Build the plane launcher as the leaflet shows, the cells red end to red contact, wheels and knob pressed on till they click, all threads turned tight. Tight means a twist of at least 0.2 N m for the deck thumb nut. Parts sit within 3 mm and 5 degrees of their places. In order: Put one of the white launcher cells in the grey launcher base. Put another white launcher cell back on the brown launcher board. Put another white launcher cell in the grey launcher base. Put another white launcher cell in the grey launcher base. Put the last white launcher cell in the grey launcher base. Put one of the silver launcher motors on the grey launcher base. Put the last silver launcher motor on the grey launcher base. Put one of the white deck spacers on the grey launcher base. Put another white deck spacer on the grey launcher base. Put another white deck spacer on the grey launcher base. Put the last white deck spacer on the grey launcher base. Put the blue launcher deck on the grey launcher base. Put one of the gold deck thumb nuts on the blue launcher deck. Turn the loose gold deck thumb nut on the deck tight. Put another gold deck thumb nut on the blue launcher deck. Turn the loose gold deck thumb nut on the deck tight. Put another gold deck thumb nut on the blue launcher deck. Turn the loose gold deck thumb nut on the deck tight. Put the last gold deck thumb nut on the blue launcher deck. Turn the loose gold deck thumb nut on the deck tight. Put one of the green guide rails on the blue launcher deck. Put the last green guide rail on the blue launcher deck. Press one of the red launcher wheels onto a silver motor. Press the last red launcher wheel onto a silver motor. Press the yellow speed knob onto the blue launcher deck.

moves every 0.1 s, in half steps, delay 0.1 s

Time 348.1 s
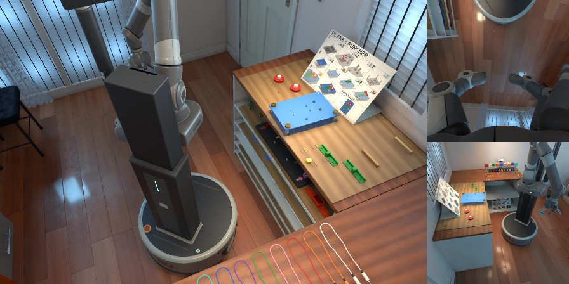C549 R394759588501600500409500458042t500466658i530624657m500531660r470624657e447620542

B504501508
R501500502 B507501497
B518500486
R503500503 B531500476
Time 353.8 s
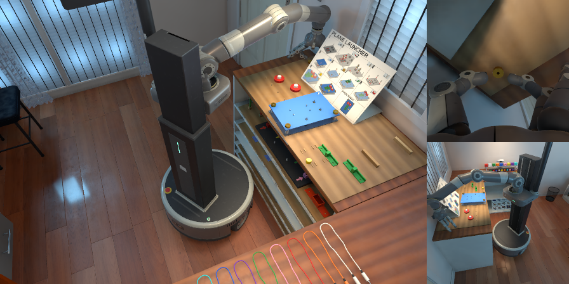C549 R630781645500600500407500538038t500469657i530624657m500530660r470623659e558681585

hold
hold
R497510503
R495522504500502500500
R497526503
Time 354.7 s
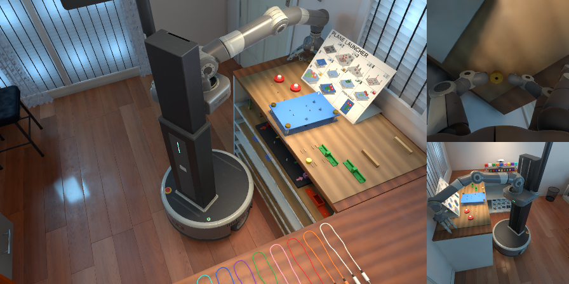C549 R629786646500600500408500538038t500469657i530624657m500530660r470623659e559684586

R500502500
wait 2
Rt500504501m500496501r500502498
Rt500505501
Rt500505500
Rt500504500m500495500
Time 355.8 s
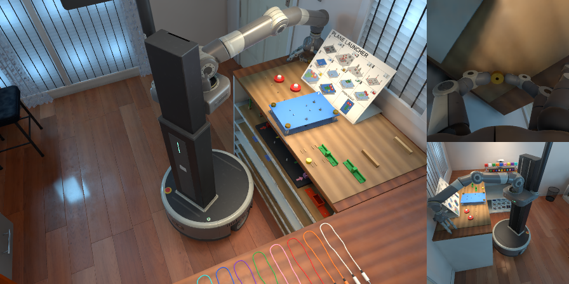C549 R630787646500600500408500538026t500474658i530624657m500523660r470622659e559685586

Rt500503500m500495500
Rt500499500m500499500
Rt500501498i500498502m500497498r500502498
Rt500503498i500494505m500495497r500498502
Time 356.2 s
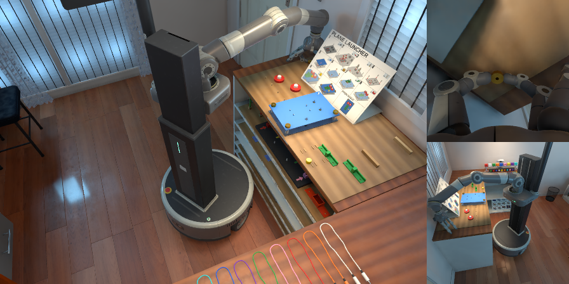C549 R630787646500600500408500538021t500475658i530624657m500520660r470622659e559685586

Rt500504498i500493506m500493497r500494505
Ri500492506r500491507
R497498500t500505498i500492506m500493497r500491507
R493488498i500492506r500494504
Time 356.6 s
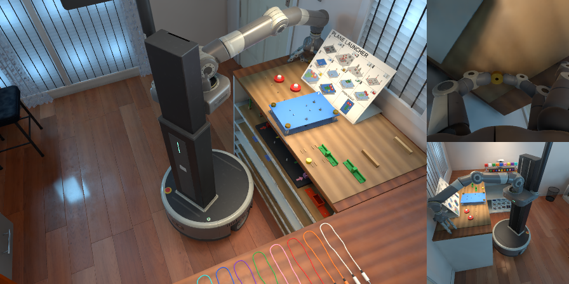C549 R630787646500600500408500538020t500475657i530618662m500519659r470616665e559685586

R486476496i500492505r500497502
R462472490i500492505
R436476484500502500500i500492505r500496502
R417480476500504500500i500492505e483410459
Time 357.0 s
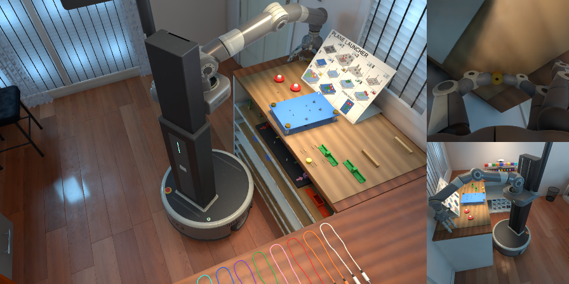C549 R625783645500600500408500539019t500476657i530609668m500519659r470609669e558676583

R406482473501504502500i500492505r500496502e476412460
R397484472500504503500i500491504r500495503e467414468
R387486470498504501500i500493503r500494503
R384486463498504501500
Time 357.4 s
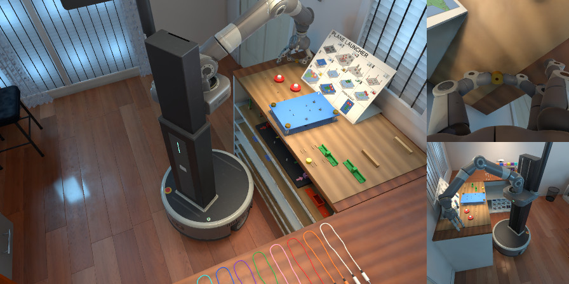C549 R605779639501600500409500542019t500476657i530600674m500519659r470604672e552656575

R389484447500506503500
R412480428500508503500i500498501r500497501
R445474405500510503500
R483472391498512504500i500499501r500496501
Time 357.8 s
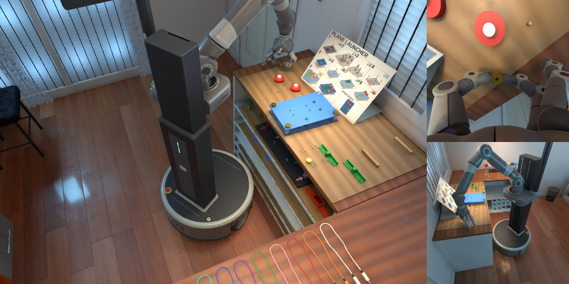C549 R581775628501600501411501546019t500476657i530596676m500519659r470598675e541638568

R520472388498510504500
R548474393498510501500
R566476399498510501500
R574478402498508501500
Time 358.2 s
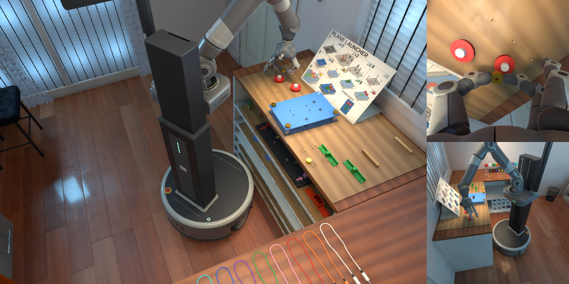C549 R584769604501600501415500553019t500476657i530595676m500519659r470594676e536629553

R580478406498508501500
R579480408498510501500
R581482410500510500500
R578484412500508500500
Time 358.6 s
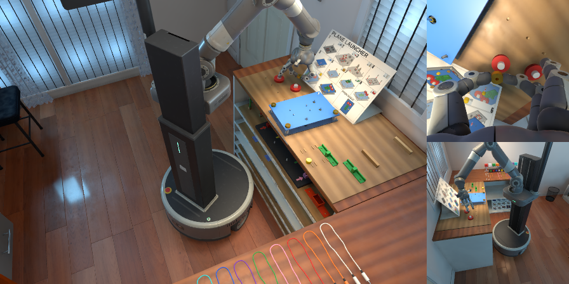C549 R601764583499600500419500559019t500476657i530595676m500519659r470594676e538630542

R572486418499506498500
R561494432499506498500
R542506456
R525512476499502498500
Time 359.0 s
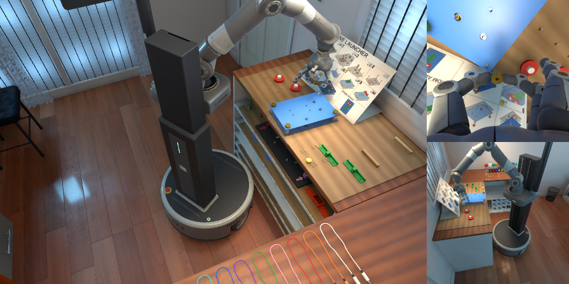C549 R617761565499600500422499563019t500476657i530595676m500519659r470594676e543635534

R510510494499502498500
R503508503
R502508506
R503506503
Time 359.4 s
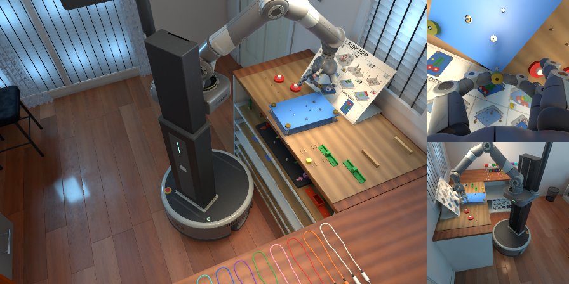C549 R620764562500600500423500564019t500476657i530595676m500519659r470594676e545637534

R501504502
hold
R500502503
hold
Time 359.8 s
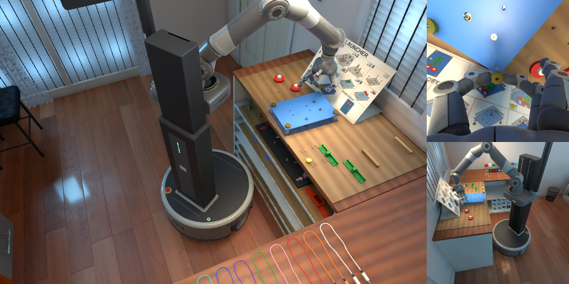C549 R621765562500600500423500564019t500476657i530595676m500519659r470594676e546638534

R500500500
hold
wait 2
R500512500501500502500
R500524500501500504500
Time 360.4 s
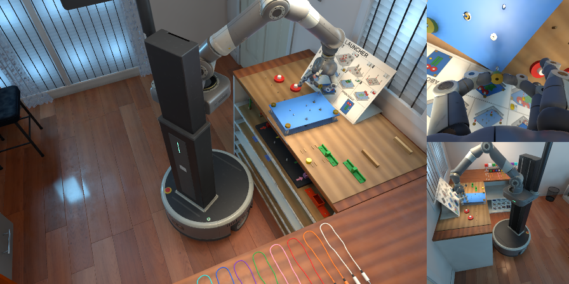C549 R621765563500600500423500564019t500476657i530595676m500519659r470594676e546638534

R500528500
R500524500
R497520500
R500516500
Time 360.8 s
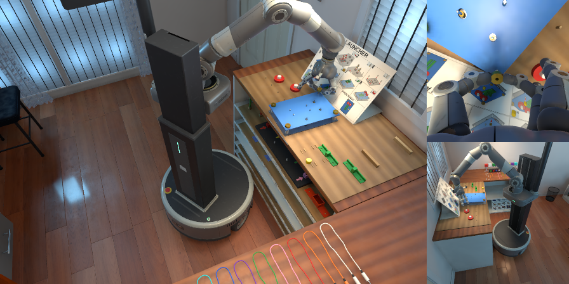C549 R621771563498600500423498564019t500476657i530595676m500519659r470594676e549642534

R502512499
R500508500
hold
hold
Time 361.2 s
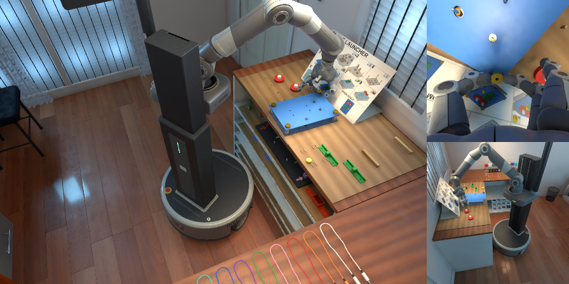C549 R621774563498600500423498564019t500476657i530595676m500519659r470594676e550643534

hold
Rt500502500m500496499
R500498500t500500499m500499500
R500496500t500498500m500501500
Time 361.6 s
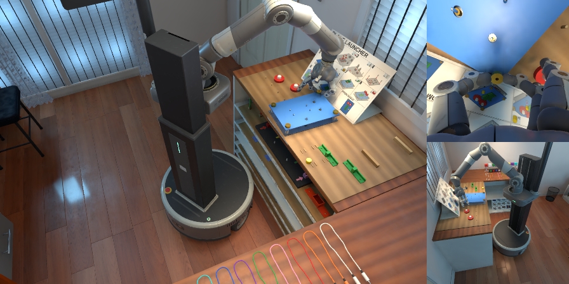C549 R621774563498600500423498564019t500476657i530595676m500519659r470594676e550643534

R497494500t500497499m500503499
R497494500t500496499m500504499
R498494501t500492501i500509496m500509500r500509496
R497496503t500488504i500517491m500517506r500516492
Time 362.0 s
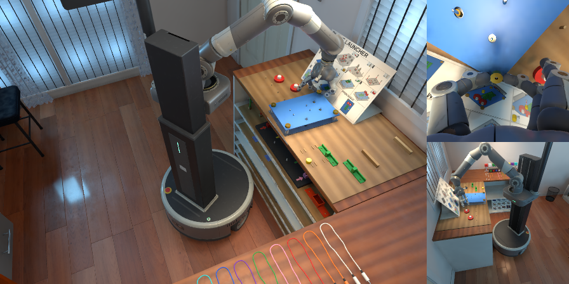C549 R620773563498600500423498564025t500473657i530595676m500521659r470594676e550642534

R495496504t500485514i500523486m500523519r500521488
R495496504t500477518i500519487m500523517r500519488
R495496504501500502500m500517511r500514489
R494496505i500508493m500508503r500509492
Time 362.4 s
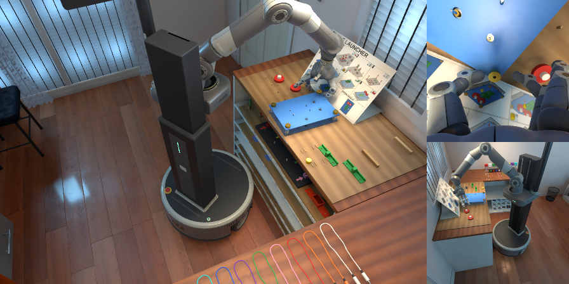C549 R620772563498600500423498564062t500459667i530616664m500545675r470614665e549642534

R494504502501500502500t500488504r500504496
R496508501t500491500r500505496
R496510501i500502498r500505496
R495500504t500499498r500505496
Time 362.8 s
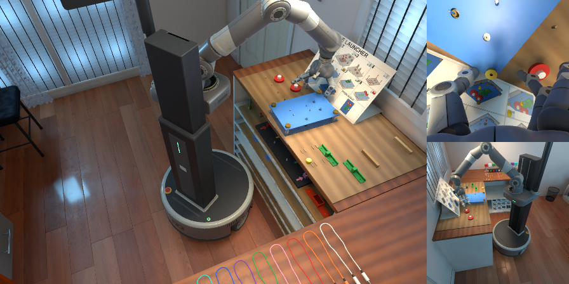C549 R618771564498600500423498564084t500445676i530623658m500552678r470619662e548640535

R493496504i500501499r500504496
R495496504t500501500r500502498
R495496504t500501501r500502498
R494494505r500504497
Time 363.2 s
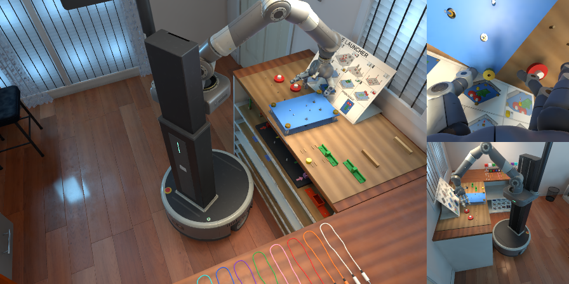C549 R617770565498600501423498564085t500444675i530624657m500552678r470622659e548640535

R494494505t500502501
R495496504r500502498
R494500505503500500500
R489500509
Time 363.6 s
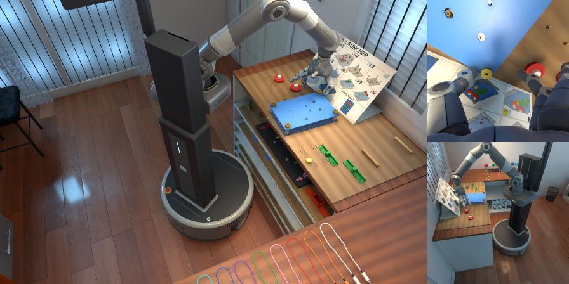C549 R616769566498600501423497564084t500445676i530625657m500552678r470625657e547639535

R484500509500500500500
R473500505
R459500498
R454500502t500506500
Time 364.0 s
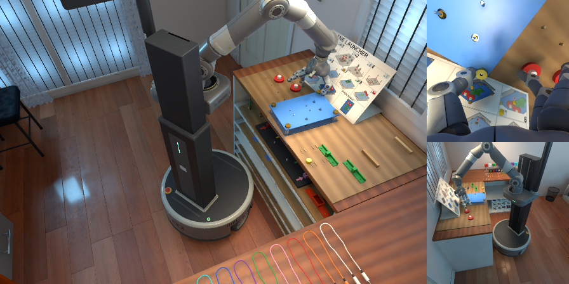C549 R613770567498600502423497564088t500441676i530625657m500552678r470625657e545637535

R458500512t500508500
R474500522t500509500
R489500528t500508500
R506500529t500506500
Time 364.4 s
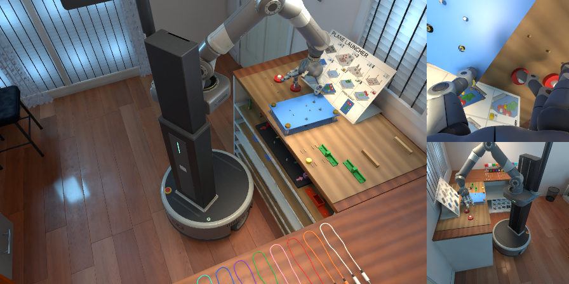C549 R605770569498600502424497565085t500444676i530625657m500552678r470625657e541633535

R521500524t500502500
R534500518t500498500
R543502510
R546502498t500491501
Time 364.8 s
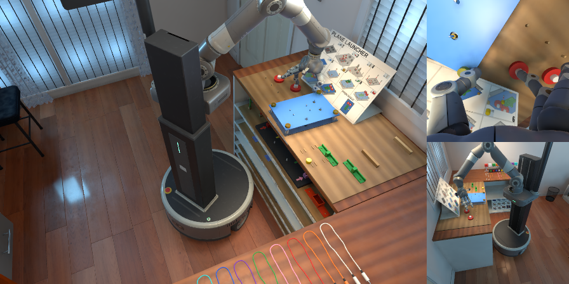C549 R608769574497600502424497564076t500453675i530625657m500552678r470625657e544636538

R541502486t500488501
R529502472t500486501
R514502467t500487500
R494500468t500490500
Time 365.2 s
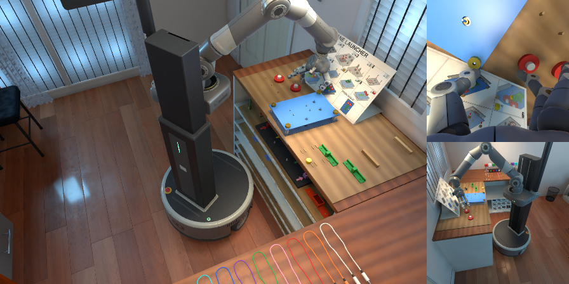C549 R616770573497600502423497564081t500448676i530625657m500552678r470625657e548640538

R478498474
R467498483t500502500
R461500491t500505500
R460500500t500508500
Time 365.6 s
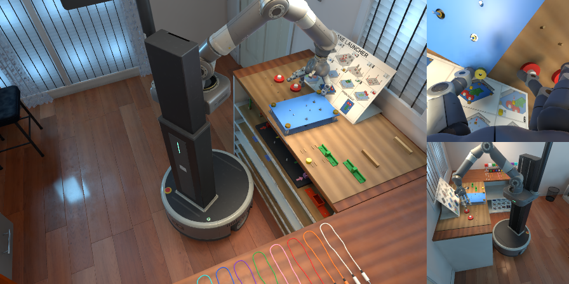C549 R612770567498600502423497564091t500437676i530625657m500552678r470625657e545637535

R461500510t500510500
R474500522t500511500
R489500528t500510500
R508500528
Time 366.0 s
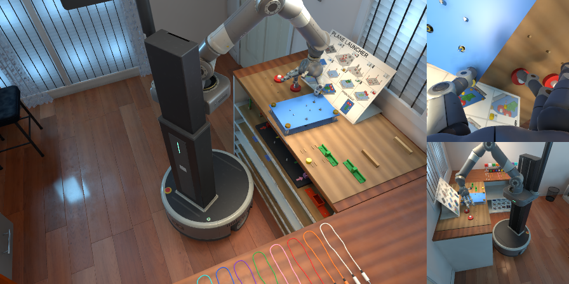C549 R605770569498600502424497564085t500444676i530625657m500552678r470625657e541633536

R521500524t500501500e515516505
R534500518t500498500
R543500510t500495500
R547500499t500491500
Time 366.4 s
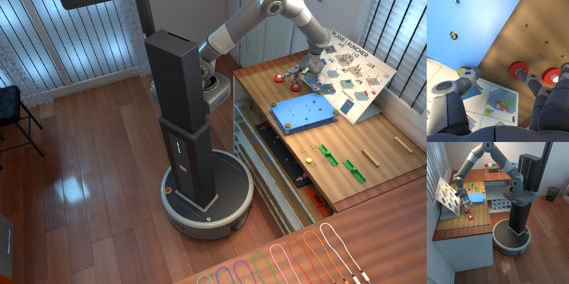C549 R608769574497600502424497564075t500454675i530625657m500552678r470625657e544636538

R541502486t500488500
R528502474t500486500
R512502468t500488500
R494500468t500491500
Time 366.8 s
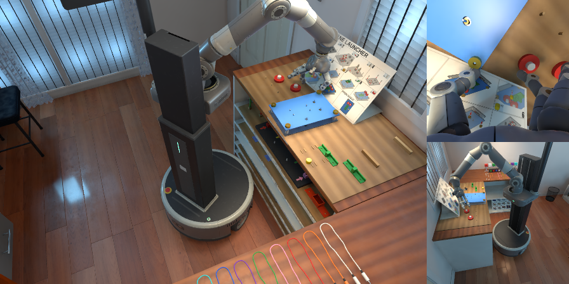C549 R616769573497600502423497564081t500448675i530625657m500552678r470625657e548640537

R478500474
R467498483t500502500
R461500488t500505500
R459500498t500508500
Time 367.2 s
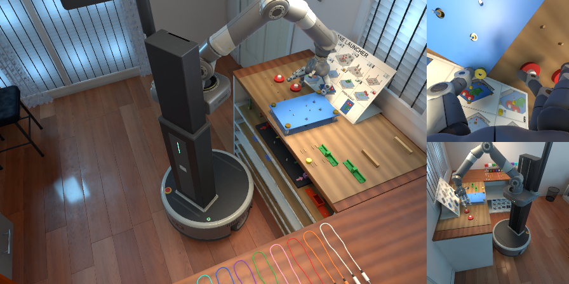C549 R613770567498600502423497564091t500438675i530625657m500552678r470625657e545637534

R462500511t500510500
R474500522t500511501
R489500528t500509501
R506500529t500507500
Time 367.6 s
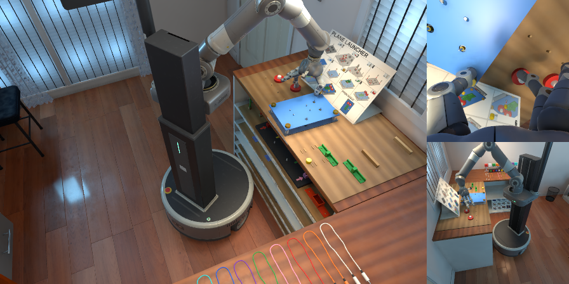C549 R605770568498600502424497565085t500444675i530625657m500552678r470625657e541634535

R519500526t500501500
R534500521t500498500
R543500513t500495500
R547500499t500491500
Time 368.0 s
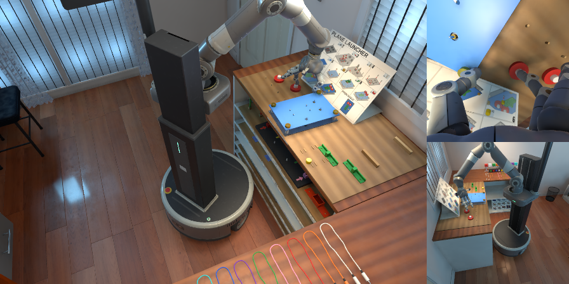C549 R608769574497600502424497564076t500453676i530625657m500552678r470625657e544636538

R542502485t500488500
R530502474t500486500
R515502466t500487500
R502500462t500491500
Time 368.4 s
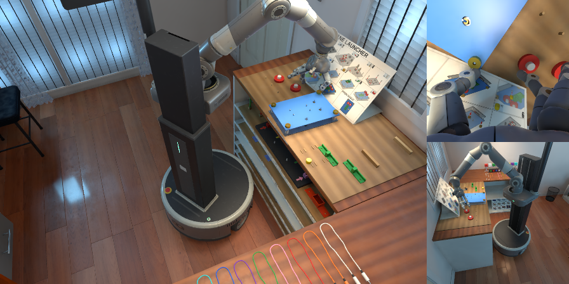C549 R616770573497600502423497564081t500448676i530625657m500552678r470625657e548640538

R496498464t500496500
R497498479t500503500
Rt500505500
hold
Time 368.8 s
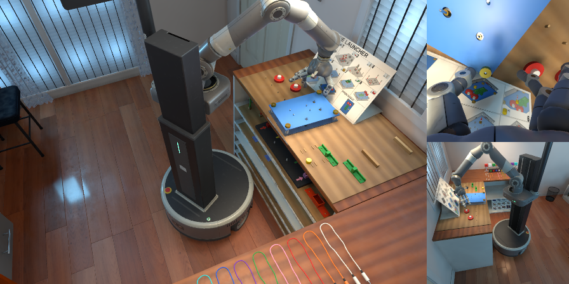C549 R616769566498600502423497564089t500440676i530625657m500552678r470625657e547639534

hold
R492500507
R482500510
R470500505
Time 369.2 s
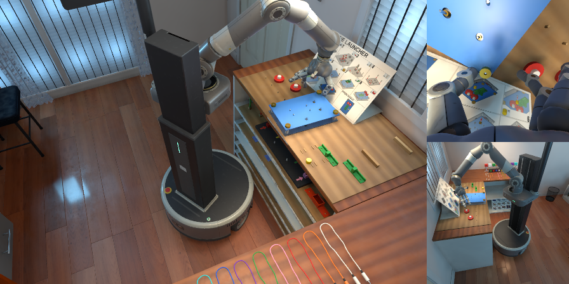C549 R615770567497600502423497564085t500444676i530625657m500552678r470625657e546639534

R459500498t500503500
R457500502
R461500513t500508500
R474500522t500509500
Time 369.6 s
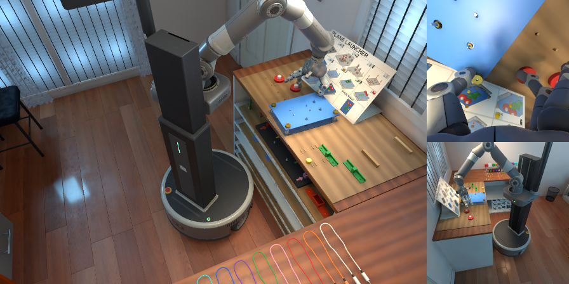C549 R608770566498600502423497564090t500439675i530625657m500552678r470625657e543635534

R488500529t500509500
R506500529
R522500526t500504501
R534500521
